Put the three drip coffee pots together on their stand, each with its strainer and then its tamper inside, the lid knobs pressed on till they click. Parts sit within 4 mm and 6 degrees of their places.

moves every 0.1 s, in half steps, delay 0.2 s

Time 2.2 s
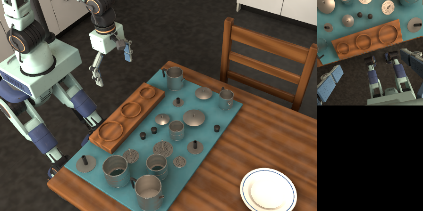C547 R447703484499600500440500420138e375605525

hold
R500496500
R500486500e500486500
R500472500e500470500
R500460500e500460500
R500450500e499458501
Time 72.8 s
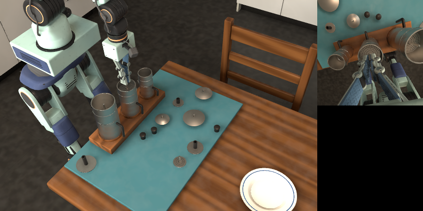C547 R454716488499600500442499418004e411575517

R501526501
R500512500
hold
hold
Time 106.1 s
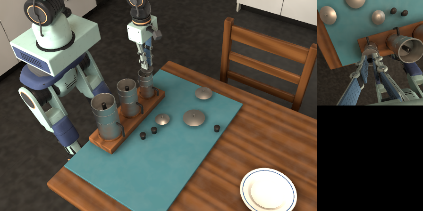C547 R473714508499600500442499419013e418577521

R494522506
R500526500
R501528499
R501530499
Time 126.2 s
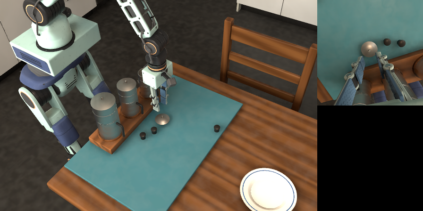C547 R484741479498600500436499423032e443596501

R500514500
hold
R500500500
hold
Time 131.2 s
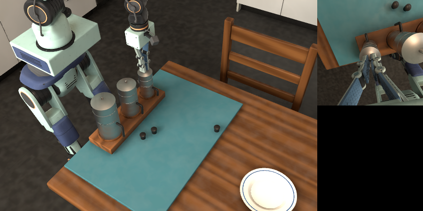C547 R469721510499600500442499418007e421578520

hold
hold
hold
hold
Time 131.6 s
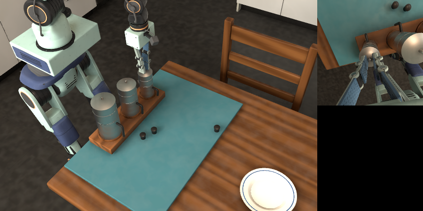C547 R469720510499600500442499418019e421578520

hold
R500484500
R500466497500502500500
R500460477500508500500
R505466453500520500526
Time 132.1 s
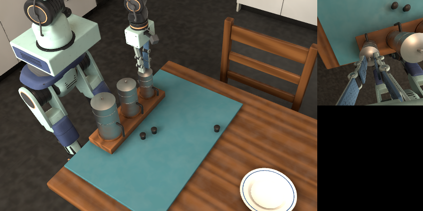C547 R470718510499600500442499418020e420578521

R514478428500540500500
R521492413500558500500
R527510407500566500500
R525528408499568501500
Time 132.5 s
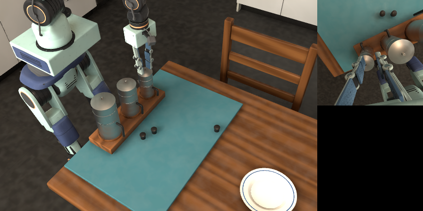C547 R471712498499600500425499434036e416576520

R517550417499572501500
R505566428499572499500
R491576436499572499500
R481580443499570499500
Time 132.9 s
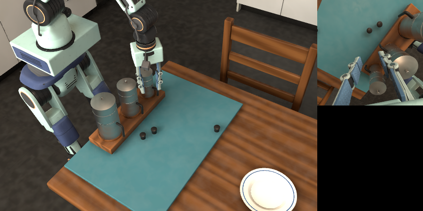C547 R476720479498600500402498482046e428582512

R475582449499566499500
R468580453499562499500
R468570459499550499500
R472558466499538499500
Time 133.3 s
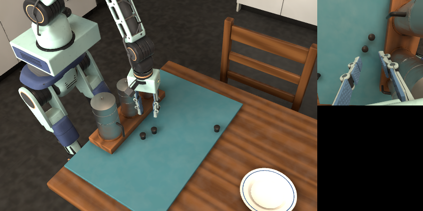C547 R472738466499600501406498534046e439592503

R482542479499524499500
R489528489499512501500
R494512494499506501500
hold
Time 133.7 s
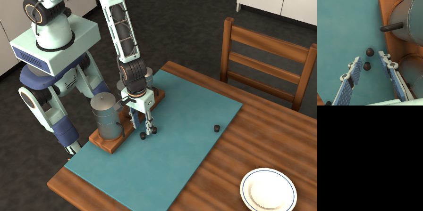C547 R466749460499600500417499556046e444601494

hold
hold
hold
hold
R499520499500500500490
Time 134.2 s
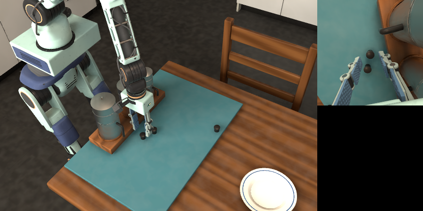C547 R466750459499600500418499558046e445602493

R497540497
R499542499
R500530500
R500516500
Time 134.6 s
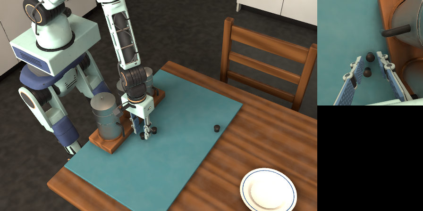C547 R465755459498600500418499558036e446605491

R500506500
hold
R500500500500500500474
hold
hold
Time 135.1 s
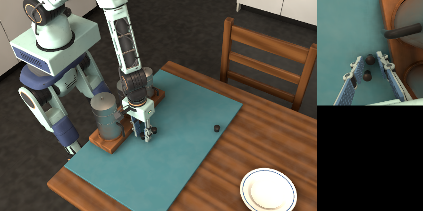C547 R465759459499600500418499558036e448608489

hold
hold
hold
hold
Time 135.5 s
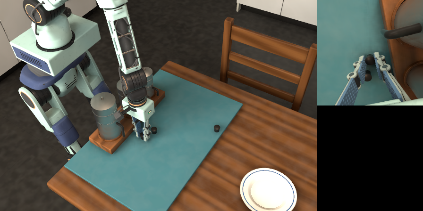C547 R465759459499600500418499558022e448608489

hold
R500480500500498500500
R500456500500490500500
R497428497500470500500
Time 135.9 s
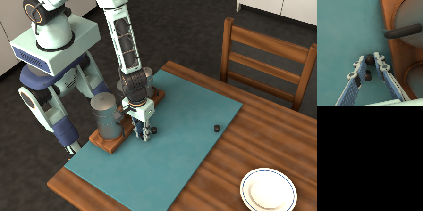C547 R465759459499600500418499558022e448608489

R494410494500450500500
R490400490500436500500
R487398490500430500500
R485398490500426503500
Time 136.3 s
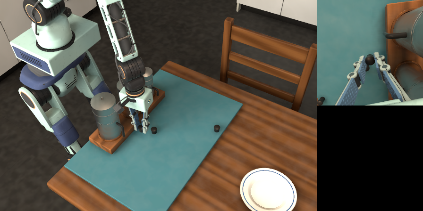C547 R465744458499600499408500539022e440597494

R480398491500424503500
R472400494501424501500
R460406500501424501500
R443418508499426501500
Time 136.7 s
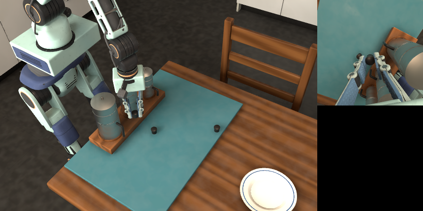C547 R462721456499600499401499484022e425584500

R430436518499432501500
R426458522501444501500
R430480518503460503500
R450494512501474501500
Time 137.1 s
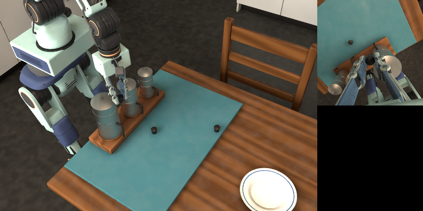C547 R450703458500600498425499434022e407575509

R469500508501484501500
R484502504
R494502500499498501500
hold
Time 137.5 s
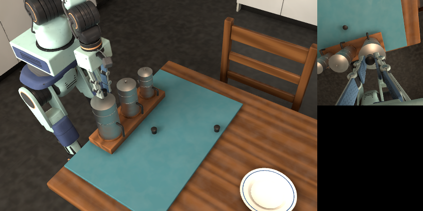C547 R439701461500600500442500419022e399573515

R500500500500500500500
hold
hold
hold
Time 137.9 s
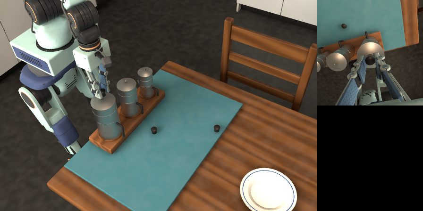C547 R438701461499600499443499418022e399573515

R494508506
R487514510
R490516507
R499516501
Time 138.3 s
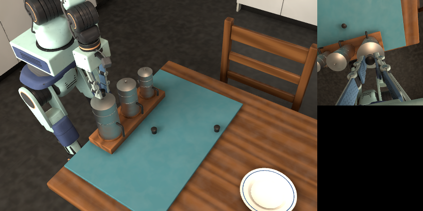C547 R437701462499600499442499418022e399573515

R500522500
R500524500
R501522499
R501520499
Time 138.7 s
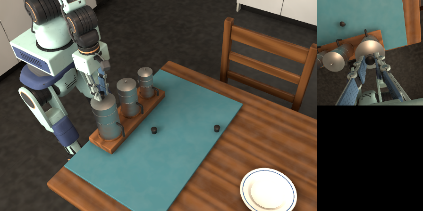C547 R436705462499600500442499418022e400573513

R500520500
hold
R500512500
R500502500
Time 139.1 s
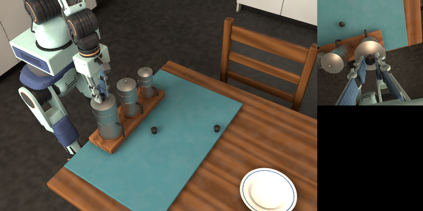C547 R436707462500600499442499418022e401574512

R500498500
R500494500
R500492500
hold
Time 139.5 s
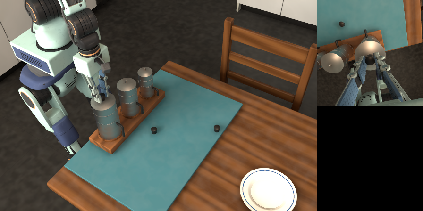C547 R436707462499600499442499418022e401574513

hold
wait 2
R500504500
R499508501
R499506501
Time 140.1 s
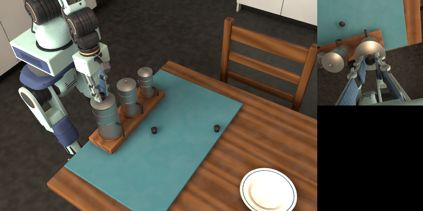C547 R436706462499600499442499418022e400573513

R500502500500500500514
hold
hold
hold
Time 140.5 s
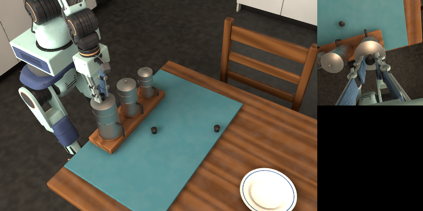C547 R436707463499600499442499418022e401574513

hold
hold
hold
hold
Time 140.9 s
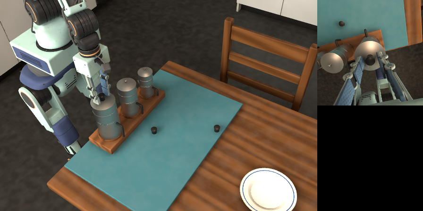C547 R436707463499600499442499418036e401574512

R500482500
R503466500
R514462497500502500500
R530472493500504500510
R558494488500512500500
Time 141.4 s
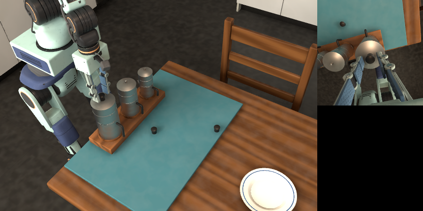C547 R436704462499600499442499418036e399573515

R579516487501522501500
R586542488501526501500
R581562494501526499500
R568576501500528497500
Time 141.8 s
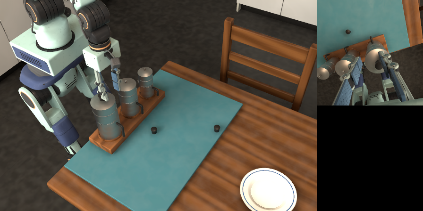C547 R448702460499600500435499424046e405575511

R556584506499530499500
R547590510499530499500
R538594513500530497500
R534596515500528497500
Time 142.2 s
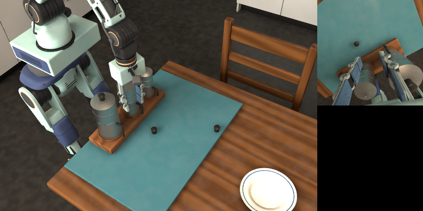C547 R463717460498600500420498440046e421583501

R531594514499524499500
R530582513499520499500
R527568513499516499500
R521548507499510499500
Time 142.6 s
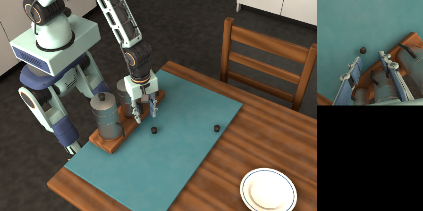C547 R471738463498600500409498458046e437594494

R514530503500506497500
R507514501
hold
R500498500500500500500
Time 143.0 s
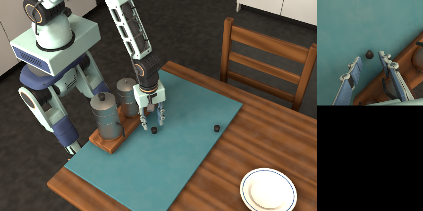C547 R476750465499600500406499466046e445602492

hold
R499504499500500500490
R500520500
R499536501
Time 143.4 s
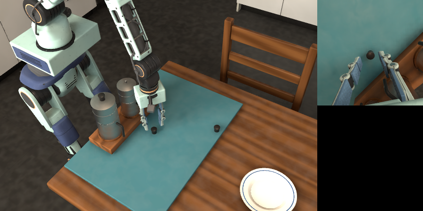C547 R476750465499600500406499466046e445603492

R499540501
R500532500
R500516500
hold
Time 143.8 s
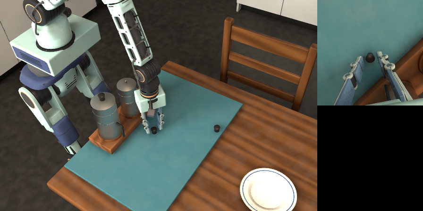C547 R476756465499600500406499466036e448607490

hold
R500500500500500500474
hold
hold
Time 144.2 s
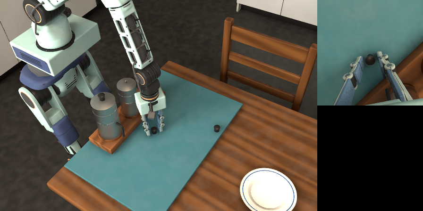C547 R476758465499600500406499466036e449609489

hold
hold
hold
hold
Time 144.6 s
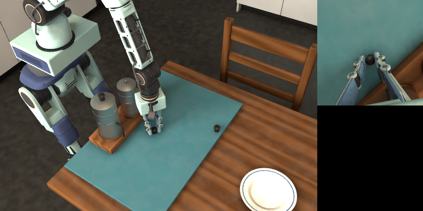C547 R476759465499600500406499466022e449609489

hold
R500476500
R500450500
R499422501500498500500
R497402503500494500500
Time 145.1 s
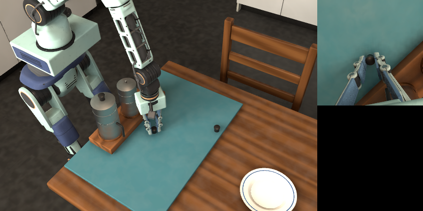C547 R476757465499600500406499466022e448607490

R491392508500482503500
R484392515500468503500
R473398527501460501500
R463404539501456501500
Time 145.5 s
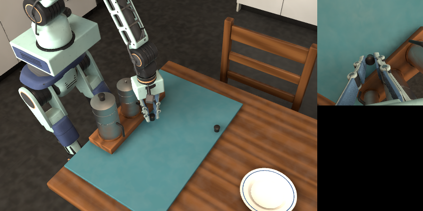C547 R475737466499600500408499460022e438593497

R453414549500456503500
R446424556500458503500
R444442557501466501500
R448462553501474501500
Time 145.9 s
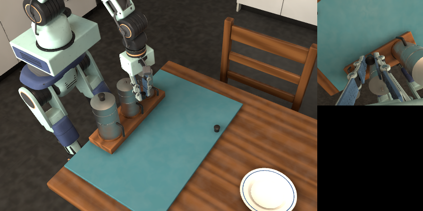C547 R468715474499600499425499434022e420580508

R463482539501482501500
R476496527503488503500
R490502513
R499502504
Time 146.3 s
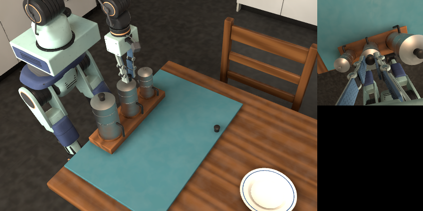C547 R457706485500600499440499420022e405573518

hold
hold
hold
hold
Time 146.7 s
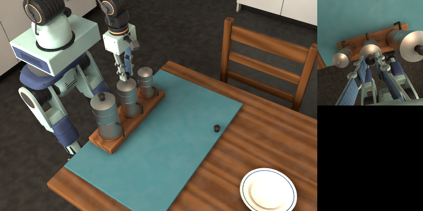C547 R456706486498600500442499418022e404573519

hold
R493508504
R489516508
R490518507
R497516503
R500520500
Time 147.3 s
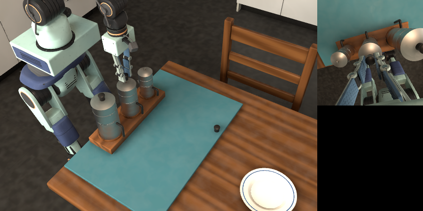C547 R454709487499600500442499418022e405573519

R501524499
R501524499
R500520500
R500520500
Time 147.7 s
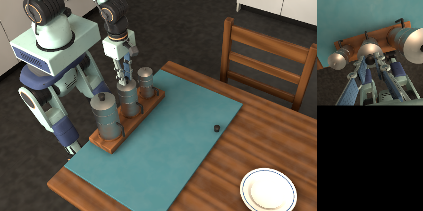C547 R454713488498600500442499418022e408574517

R500518500
R500510500
R500502500
R500496500
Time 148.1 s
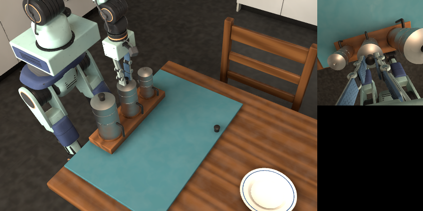C547 R454713488499600500442499418022e408574516

R500492500
hold
hold
hold
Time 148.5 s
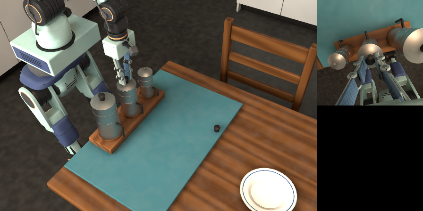C547 R454712488498600500442499418022e407574517

hold
R500498500
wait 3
R500504500
R499508501
R499508501
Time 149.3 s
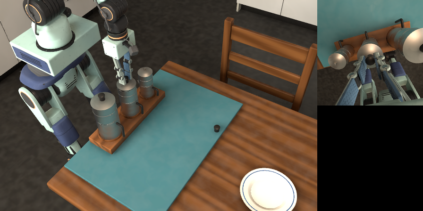C547 R454712487498600500442499418022e407574517

R500504500500500500514
hold
hold
hold
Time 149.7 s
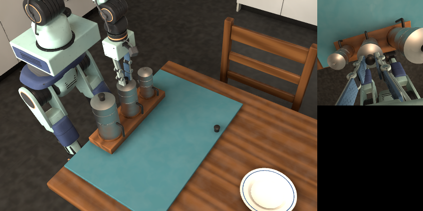C547 R454713488498600500442499418028e408574516

hold
hold
R500480500
R503462500
R516462496
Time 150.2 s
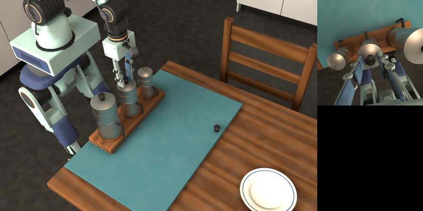C547 R454713488498600500442499418036e408574516

R534476489500500500510
R562496481
R585512476
R598526471
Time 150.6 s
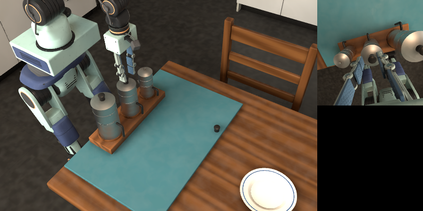C547 R458706486499600500442499418038e405574518

R597534470
R595538471
R594540473
R594544473
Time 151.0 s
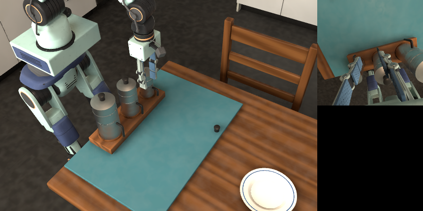C547 R478711480498600500442499418046e422580510

R594546473
R594548473
R592550471
R589554471
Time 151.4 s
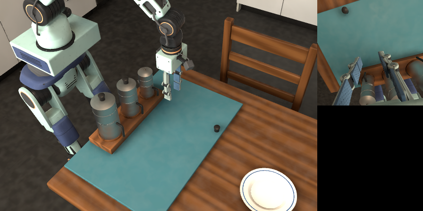C547 R498720474497600500442499418046e440593502

R588556473499500496500
R587560474
R582562475
R568562478
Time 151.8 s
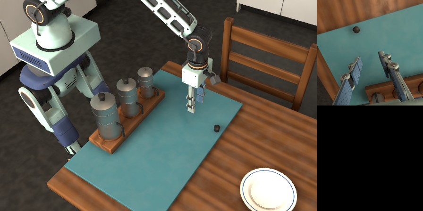C547 R518732469497600500442498418046e454610497

R553558482
R533544488
R517532495500502497500
R507516496
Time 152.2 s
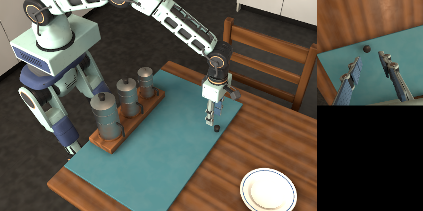C547 R533745464498600500443498418046e465631494

R501506499
hold
hold
R501520501500500500490
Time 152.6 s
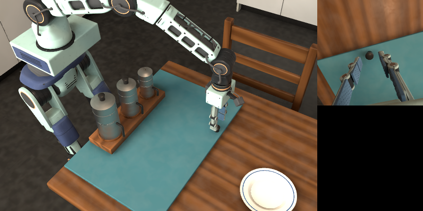C547 R536750463499600500442499419046e466636493

R501540504
R500542503
R500532500
R500518500
